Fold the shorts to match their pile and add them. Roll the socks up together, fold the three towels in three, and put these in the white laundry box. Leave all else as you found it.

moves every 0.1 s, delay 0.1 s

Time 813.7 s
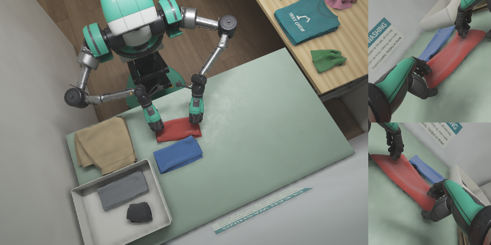C573 R460787337510598482545479413047t515516624i521577626m504578626r487578622l473580609e358752360 L506787346498598481509520598047t515484625i521422625m504422626r487422622l472420609e551736454

R500512500499500500500t500505500i500497500m500498500r500494500l500494500 L500510500499500500500t500495500i500503500m500502500
R500511500t500499500i500501500r500500499l499500500 L500510500t500501500i500500501m500500501
R500507500r500501500l500501500 L500505500i500499500
Ri500501500r500503500 Li500499500
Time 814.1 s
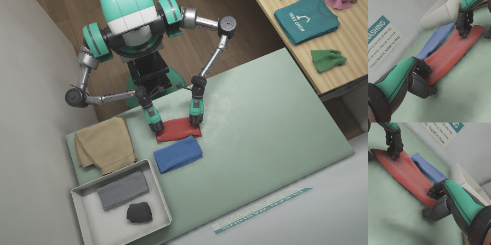C573 R460791337510598481545478413041t515520624i521576625m504576625r487575621l472577609e357754361 L506791346498598480509521597041t515481624i521424626m504424626r487423622l472421609e551738454

Rt500497501
Rt500496501m500501500 Lt499502500m500500499
Rt500499501i500498500m500498500r500498500l500498500 Lm500501499r500503500l500502500
R500503499t500503500m500498500r500494500l500494500 L500501499499500500500t500496500i500503500m500502500r500507500l500507500
R500502498499500499500t500509498i500495499m500497499r500494500 L500501498498500500500t501490499i500506499m500504500
R501502498t501519496i499490498m500494499r500495500l500496500 L500501497498500500500t502479496i500511498m500506499
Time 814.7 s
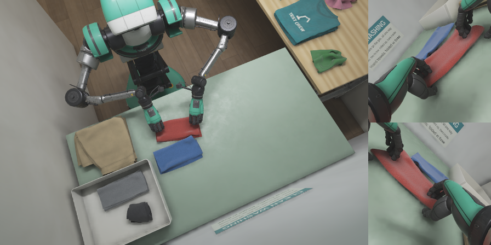C573 R460791337510598481545479413040t515520624i521575625m504575625r487575622l473576609e357754361 L506791346498598479509521597041t515481624i521425625m504424625r487426622l472424609e551738454

R501501498498500499500t501519495i499489498m500494499r500497500l500497500 L500500498498500500500t502478494i500513497m500508498r500503500l500503500
R501500499497500499500t502522493i500486497m500492499r500497500l500497500 L500499498497500500500t502476492i499515497m500510498r500504500l500504500
R501500499497500499500i500489498m500493499r500496500l500496500 L500500499497500500500t501487496i499510498r500505500l500505500
R501500499498500499500t501508498m500494499r500495500l500495500 L500500499497500500500t499496499i500506499r500505500l500505500
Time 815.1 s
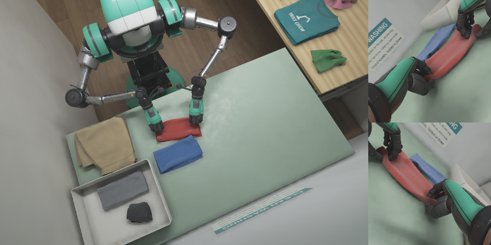C573 R460791336511597478545475414011t516540619i521565624m504569624r487569622l473571609e357755361 L506791345498597476509524597008t517458619i521437623m504433624r487432622l472430609e551739454

R501500498498500499500t500503500i500494499m500495500r500495500l500495500 L500500498497500501500t499500500i500505499m500503500r500505500l500505500
Rt499501501r500496500l500496500 Lt499503502i500504500m500502501r500504500l500504500
R500500498499500499500t499500501i500495500r500496500l500496500 L500500498499500500500l500503500
R501500497e500497499 L500500497t499500501m500502500r500502500l500503500
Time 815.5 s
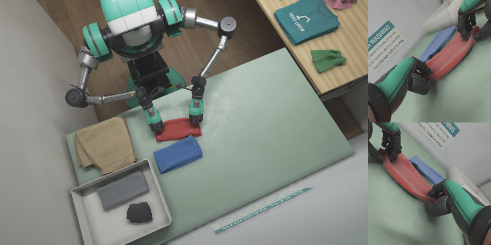C573 R461791335512596475544472415006t517542620i521562624m504564624r487564622l473565609e357755362 L506791345497596472509528596006t517459620i521438624m504437624r487438622l472436609e551740455

Rt499503499i500495499m501497499r500497500l500497500 L500500497t499496499i500505499m500503500r500503500
R501500497499501500500t500507498i500493498m501495499r500497500 L500500497499500500500t500494498i500506498l501502500
Rt500509497i500492497 Lt500491497i500507498m501504499
R501500498499500500500t501518492i499487495m500493498l500499500 L500500498t501484494i500511497m501505498r500502500l500502500
